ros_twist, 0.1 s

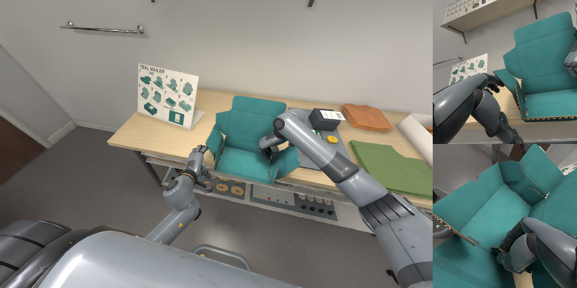R 573 -128 846, -9 -34 -93, 7 93 -35, 0, tips 17 32 122, 23 46 122, 6 47 121, -12 44 119. L 460 138 877, 55 -28 -79, -83 -33 -45, 96, tips 17 15 121, 30 -112 120, 6 -109 124, -18 -109 120. Base. Camera 125 19 1408, 64 15 -76, 24 -97 0

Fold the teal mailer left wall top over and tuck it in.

right_twist: {linear: {x: 0.006, y: -0.004, z: 0.015}, angular: {x: -0.04, y: 0.14, z: 0.02}}
right_gripper: {position: 0.000}
right_thumb: {thumb_x: 0.000, thumb_y: 0.000, thumb_z: 0.000}
right_index: {index_x: 0.000, index_y: 0.000, index_z: 0.000}
right_middle: {middle_x: 0.000, middle_y: 0.000, middle_z: 0.000}
right_ring: {ring_x: 0.000, ring_y: 0.000, ring_z: 0.000}
left_twist: {linear: {x: -0.056, y: 0.068, z: 0.011}, angular: {x: 0.04, y: -0.12, z: 0.49}}
left_gripper: {position: 0.096}
left_thumb: {thumb_x: 0.000, thumb_y: 0.000, thumb_z: 0.000}
left_index: {index_x: 0.000, index_y: 0.000, index_z: 0.000}
left_middle: {middle_x: 0.000, middle_y: 0.000, middle_z: 0.000}
left_ring: {ring_x: 0.000, ring_y: 0.000, ring_z: 0.000}
cmd_vel: {linear: {x: 0.000, y: 0.000}, angular: {z: 0.00}}
